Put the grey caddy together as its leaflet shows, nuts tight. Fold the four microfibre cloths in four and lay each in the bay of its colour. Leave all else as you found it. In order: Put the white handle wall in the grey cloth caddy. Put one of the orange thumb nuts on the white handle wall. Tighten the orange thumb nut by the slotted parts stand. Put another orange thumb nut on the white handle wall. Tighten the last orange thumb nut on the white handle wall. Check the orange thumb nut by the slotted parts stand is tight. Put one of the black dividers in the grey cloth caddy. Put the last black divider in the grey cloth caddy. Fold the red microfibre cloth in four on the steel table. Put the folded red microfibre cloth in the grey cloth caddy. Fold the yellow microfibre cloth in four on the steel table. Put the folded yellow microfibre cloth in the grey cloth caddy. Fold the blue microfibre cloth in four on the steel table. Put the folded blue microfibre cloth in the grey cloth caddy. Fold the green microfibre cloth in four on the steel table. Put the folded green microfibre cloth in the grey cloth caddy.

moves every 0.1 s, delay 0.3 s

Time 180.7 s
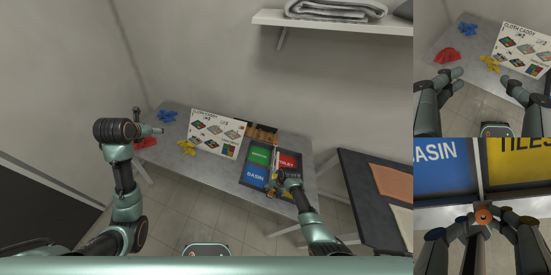C549 R594706320500600500588500452017t500482645i512517646m488517646e586628243 L440607351500572569600500500059t500539646i512462647m488462647e440628262 E500549

hold
hold
R499498499500505499500
R500498499500510499500
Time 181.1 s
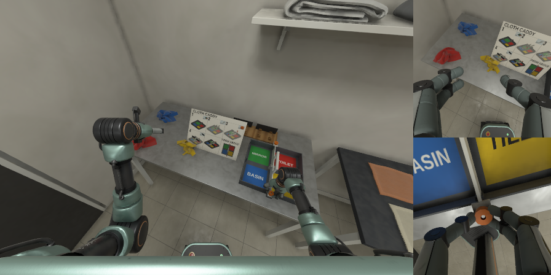C549 R594706320500600500583500444017t500482645i512517646m488516646e586628243 L440607351500572569600500500059t500539646i512462647m488462647e439628261 E500549

R500498499500513500500
R500498499500513500500
R500498499500513500500
R499498499500512500500
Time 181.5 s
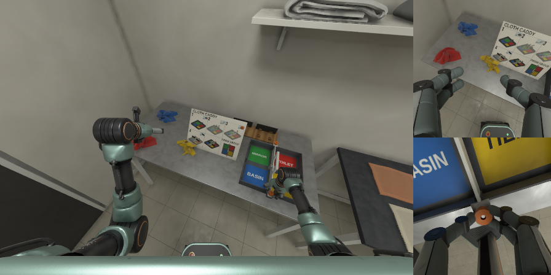C549 R594706320501600500576500436017t500483645i512517646m488516646e586628243 L440607351500572569600500500059t500539646i512462647m488462647e439628261 E500549

R499498499500508500500
hold
hold
R499498499500506500500
